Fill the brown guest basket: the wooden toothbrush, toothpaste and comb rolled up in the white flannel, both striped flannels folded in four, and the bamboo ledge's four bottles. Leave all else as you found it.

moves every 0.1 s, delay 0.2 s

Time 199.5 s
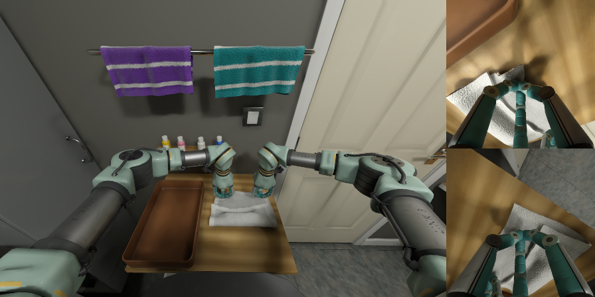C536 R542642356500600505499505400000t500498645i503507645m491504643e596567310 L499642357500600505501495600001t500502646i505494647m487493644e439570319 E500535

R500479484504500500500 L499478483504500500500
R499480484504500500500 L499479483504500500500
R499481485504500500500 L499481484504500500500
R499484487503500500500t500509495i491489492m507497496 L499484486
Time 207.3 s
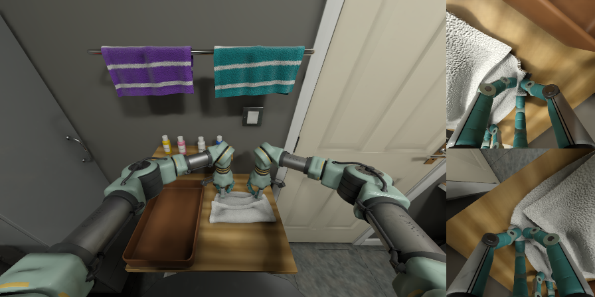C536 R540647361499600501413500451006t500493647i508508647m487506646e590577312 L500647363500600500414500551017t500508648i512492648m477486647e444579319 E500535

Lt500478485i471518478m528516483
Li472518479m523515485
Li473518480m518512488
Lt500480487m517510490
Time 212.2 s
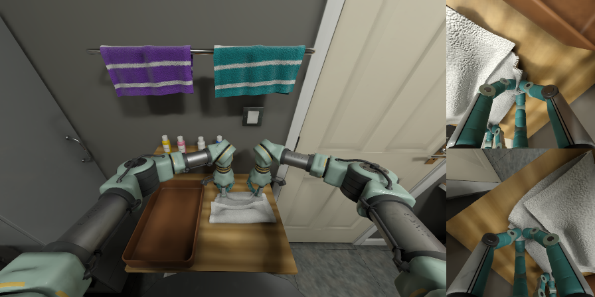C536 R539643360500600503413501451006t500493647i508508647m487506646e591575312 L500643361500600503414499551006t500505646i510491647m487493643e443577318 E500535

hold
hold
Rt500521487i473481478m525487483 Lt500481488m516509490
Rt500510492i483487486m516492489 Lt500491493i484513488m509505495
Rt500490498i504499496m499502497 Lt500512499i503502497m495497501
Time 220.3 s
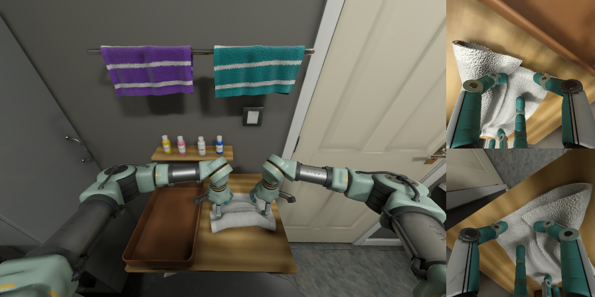C536 R543645346500599511413505451051t500467646i529517646m471517647e603577305 L496645344500599511414494551050t500533646i528484647m471483647e429581316 E500535

hold
hold
R500499500i500500501 L499499500
R500499502 L499499502
R500499505 L499499506i501499501
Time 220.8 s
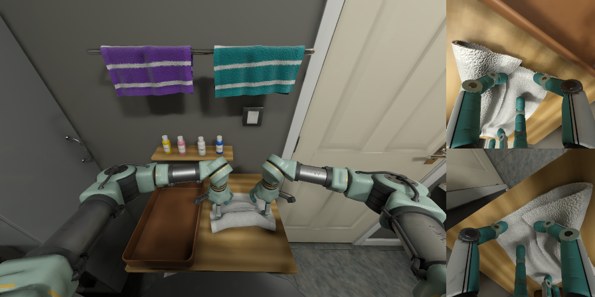C536 R543645346500599511413505451051t500467646i529517646m471517647e603577305 L496645344500599511414494551050t500533646i529483646m471483647e429581316 E500535

R499498508 L500499509
R499498510i500499500 L500499511
R499498510 L500499511
R500499510i499499499 L500499511i499500500
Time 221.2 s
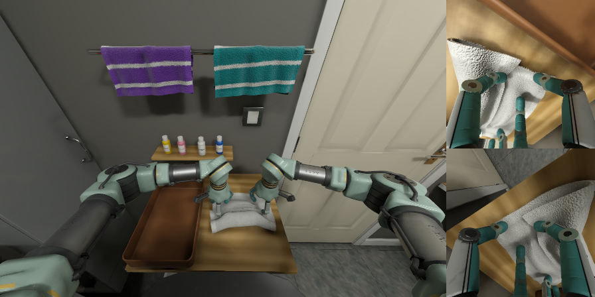C536 R543645348500599511413505451051t500467646i529517647m471517647e603577305 L496645346500599511414494551052t500533646i530482647m471483647e429581316 E500535

R499499509 L500499510i499501500
R499499507 L500499508i498501500
R499498505i499500500 L499499506
hold
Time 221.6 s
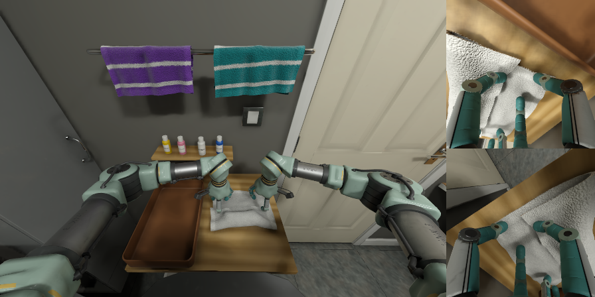C536 R543645350500599510413505451051t500467646i529516647m471517647e601577306 L496645349500599511414494551052t500533646i530482647m471483647e431580317 E500535

Li498501499
hold
hold
hold
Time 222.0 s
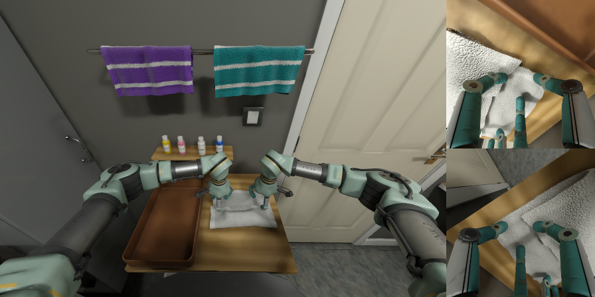C536 R543645352500599511413505451050t500467646i528516646m471517647e601577306 L496645350500599511414495551050t500533646i528483647m471483647e431580317 E500535

R499500500497500500500 L499500500497500500500
R499501500494500500500 L499500500494500500500
R499501500492500500500i500501500 L499501500492500500500
R499502500491500500500 L499501500491500500500i500501500
R499502500491500500500 L499501500491500500500i501501501
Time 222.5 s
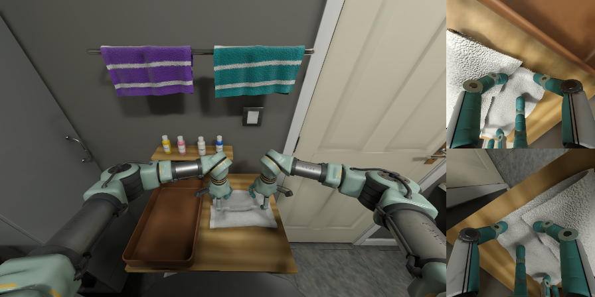C536 R543645352500600510413505451050t500467646i528516646m471517647e600577307 L496645351500600510414495551050t500533646i528484646m471483647e432580317 E500535

R498502500490500500500 L499501500490500500500
R499501500490500500500 L499501500490500500500i501500501
R498501500490500500500 L499501500491500500500
L499501500493500500500
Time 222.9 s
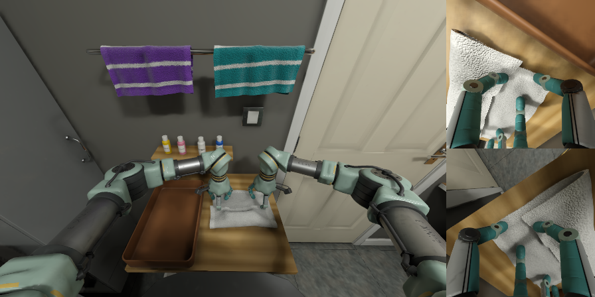C536 R543646352500600499413499451050t500467646i528517646m471517647e597576309 L496646351500600499414500551050t500533646i528484647m471483647e434580317 E500535

R499500499
Ri501500500 Lm500501500
Rt500501500
hold
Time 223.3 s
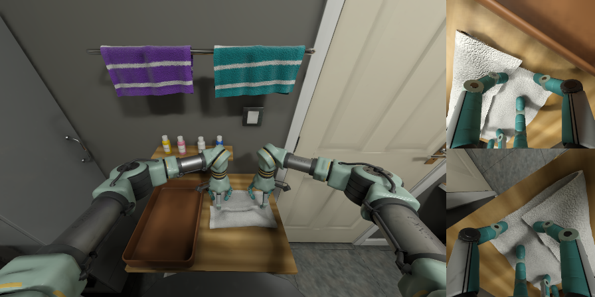C536 R543647352500600490413495451050t500466646i528517646m471517647e594576310 L496646351500600490414505551050t500533646i528484647m472483647e437579318 E500535

Li501499499
L499500499501500500500
R499500498502500500500m501500499 L499500498503500500500
R499501498504500500500 L499501498505500500500
hold
R500500498503500500500 Li500500501
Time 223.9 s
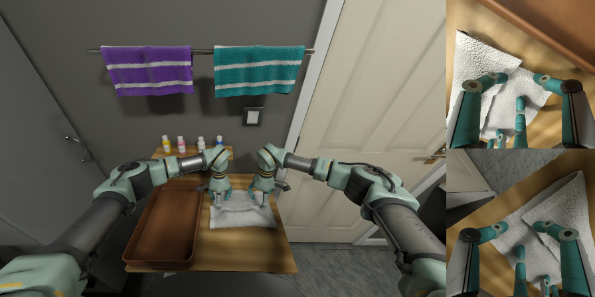C536 R543647352500600490413495451050t500467646i529516646m471516647e594576310 L496646351500600490414505551050t500533646i529483646m471483647e437579318 E500535

Rm500500501
R500500499i500501501
hold
Rt500500501
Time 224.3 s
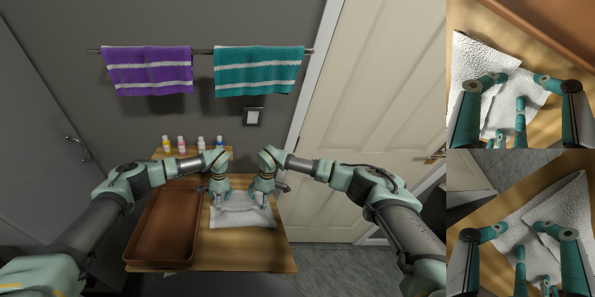C536 R543647352500600494413497451049t500467646i529516646m472516646e595576310 L496647351500600494414503551050t500533646i529484646m472483647e436580318 E500535

Lt500500501i510494500
Rm499501500 Li518490501
Li518490501
Rt500499500 Li516490500
hold
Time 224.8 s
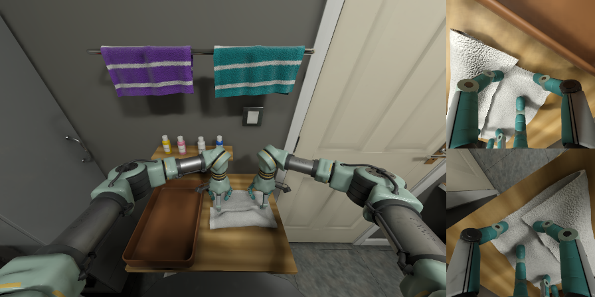C536 R543647352500600494413497451049t500467647i528516647m472516647e595576310 L496647351500600494414503551057t500532647i538478647m472483647e436580318 E500535

hold
Rt500499500
hold
Rm499500501
Rt500499500
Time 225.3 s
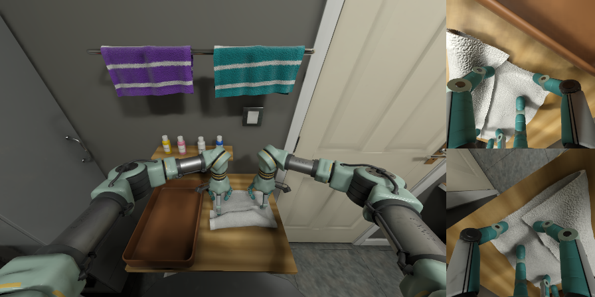C536 R543647352500600494413497451049t500467647i528516647m472517646e595576310 L496647351500600494414503551065t500532647i549471647m472483646e436580318 E500535

Ri501501500
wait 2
Ri516510501
Ri518510501
Ri518510500
Ri514508499
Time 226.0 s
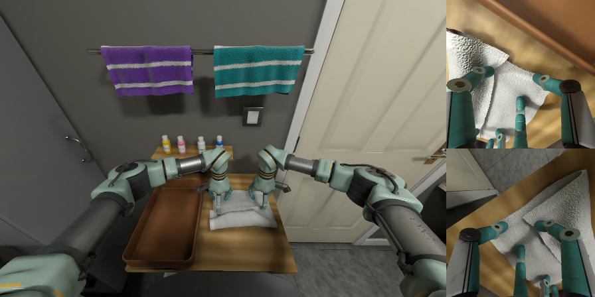C536 R542647352500600494413497451054t500467647i534520647m472516647e595576310 L496647351500600494414503551066t500532647i550471647m472483646e436580318 E500535

hold
hold
hold
hold
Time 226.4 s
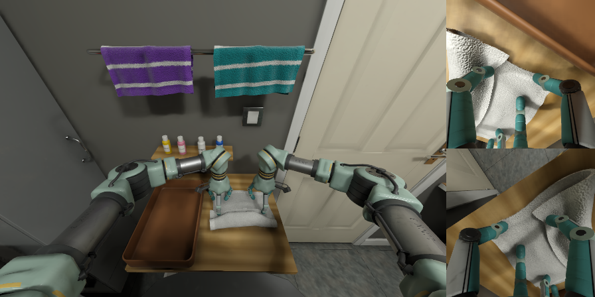C536 R542647352500600494413497451065t500467647i549528647m472516647e595576310 L496647351500600494414503551066t500532647i550471647m472483646e436580318 E500535

hold
R500500499502500500500 L499500498502500500500
R500500499503500500500 L499500498503500500500
hold
Rt500499500 L499500498502500500500
hold
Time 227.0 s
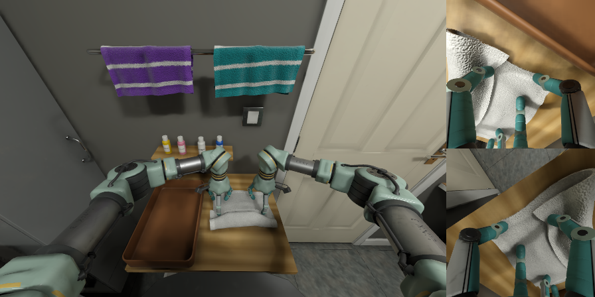C536 R543647352499600496413497451066t500467647i550529646m472516647e596576309 L496647351500600496414502551066t500532647i550471647m472484646e435580318 E500535

hold
hold
Li510495500
Li508496501
Li508496500
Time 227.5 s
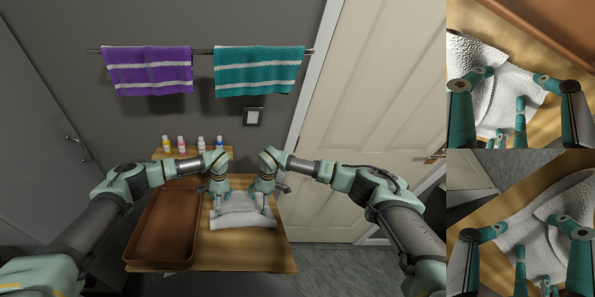C536 R543647352499600497413498451066t500467646i550529646m472516647e596577309 L496647351500600497414502551066t500532647i550471647m472484646e435580317 E500535

Li507496500
Li507496500
Li507496500
Li507496499
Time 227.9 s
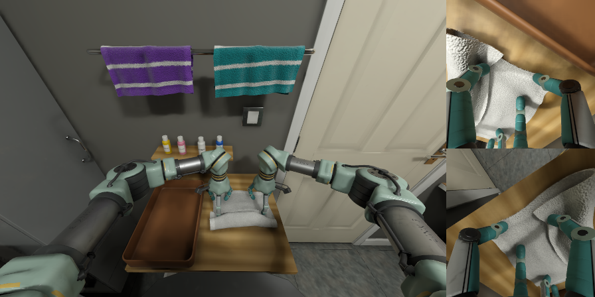C536 R543647352499600497413498451066t500467646i550529646m472516647e596577309 L496647351500600496414502551071t500532647i557467648m472484646e435580317 E500535

Li508496499
Li508496499
Li507496499
L499500499
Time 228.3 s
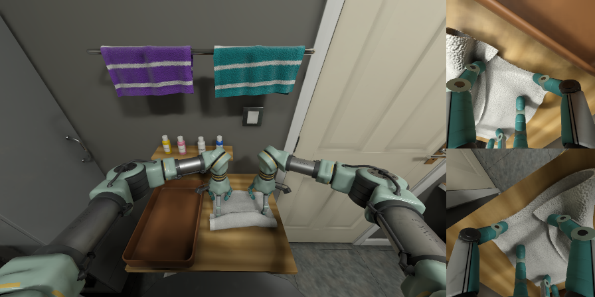C536 R543647352499600497413498451066t500467646i550529646m472516647e596577309 L496647351500600496414502551077t500532647i564463648m472484646e435580317 E500535

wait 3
Ri505503502
hold
Ri505503501
Ri507504500
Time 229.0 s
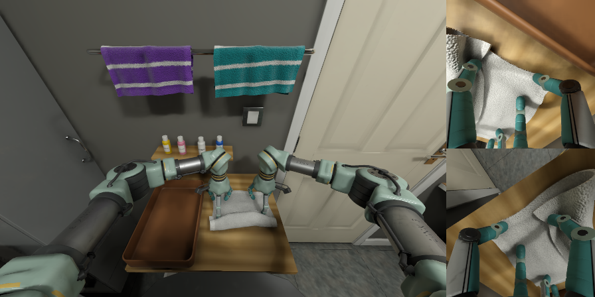C536 R543647352499600497413498451067t500467646i551529647m472516647e596577309 L496647351500600497414502551080t500532647i568460648m472484646e435580317 E500535

Ri508504500
Ri508504500
Ri508504500
Ri508505499
Ri509505499
